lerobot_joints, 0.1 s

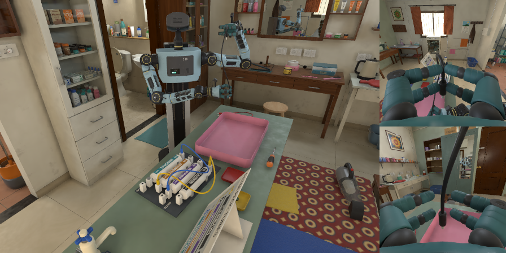R joints 31 -8 -59 87 47 -16 71, 436 294 267, 34 94 8, 94 -34 -5, 24, tips 19 -20 109, 19 20 109, -19 20 110, -19 -20 109. L joints 0 78 68 133 110 -61 107, 354 250 614, 81 -58 -4, -58 -81 0, 1, tips 19 10 109, 19 -8 108, -19 -11 108, -19 13 108. Torso joints 710. Base. Camera 1709 -232 764, -86 16 -49, 19 98 -1
{"right_j1.pos": 30.9, "right_j2.pos": -7.6, "right_j3.pos": -58.5, "right_j4.pos": 87.4, "right_j5.pos": 46.6, "right_j6.pos": -15.5, "right_j7.pos": 70.9, "right_grip.pos": 22, "right_thumb_x.pos": 18.5, "right_thumb_y.pos": -19.9, "right_thumb_z.pos": 109.2, "right_index_x.pos": 18.6, "right_index_y.pos": 20.3, "right_index_z.pos": 109.3, "right_middle_x.pos": -18.6, "right_middle_y.pos": 20.2, "right_middle_z.pos": 109.6, "right_ring_x.pos": -18.6, "right_ring_y.pos": -20.2, "right_ring_z.pos": 108.7, "left_j1.pos": 0.2, "left_j2.pos": 77.7, "left_j3.pos": 67.7, "left_j4.pos": 132.9, "left_j5.pos": 110.4, "left_j6.pos": -60.6, "left_j7.pos": 107.3, "left_grip.pos": 1, "left_thumb_x.pos": 18.6, "left_thumb_y.pos": 9.5, "left_thumb_z.pos": 108.9, "left_index_x.pos": 18.6, "left_index_y.pos": -8.1, "left_index_z.pos": 107.8, "left_middle_x.pos": -18.6, "left_middle_y.pos": -11.5, "left_middle_z.pos": 108.1, "left_ring_x.pos": -18.6, "left_ring_y.pos": 12.6, "left_ring_z.pos": 108.2, "t1.pos": 710.2, "forward.pos": 0.0, "left.pos": 0.0, "turn_left.pos": 0.0}

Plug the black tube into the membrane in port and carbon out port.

{"right_j1.pos": 29.9, "right_j2.pos": -6.4, "right_j3.pos": -58.4, "right_j4.pos": 89.3, "right_j5.pos": 46.4, "right_j6.pos": -15.9, "right_j7.pos": 70.9, "right_grip.pos": 22, "right_thumb_x.pos": 18.5, "right_thumb_y.pos": -19.6, "right_thumb_z.pos": 109.0, "right_index_x.pos": 18.6, "right_index_y.pos": 20.9, "right_index_z.pos": 109.1, "right_middle_x.pos": -18.6, "right_middle_y.pos": 20.2, "right_middle_z.pos": 109.7, "right_ring_x.pos": -18.6, "right_ring_y.pos": -21.2, "right_ring_z.pos": 109.1, "left_j1.pos": 0.2, "left_j2.pos": 77.8, "left_j3.pos": 67.7, "left_j4.pos": 132.9, "left_j5.pos": 110.4, "left_j6.pos": -60.6, "left_j7.pos": 107.4, "left_grip.pos": 0, "left_thumb_x.pos": 18.6, "left_thumb_y.pos": 4.1, "left_thumb_z.pos": 105.0, "left_index_x.pos": 18.6, "left_index_y.pos": -0.2, "left_index_z.pos": 102.0, "left_middle_x.pos": -18.6, "left_middle_y.pos": -3.6, "left_middle_z.pos": 102.8, "left_ring_x.pos": -18.6, "left_ring_y.pos": 3.6, "left_ring_z.pos": 102.3, "t1.pos": 710.2, "forward.pos": -0.1, "left.pos": 0.1, "turn_left.pos": 0.0}
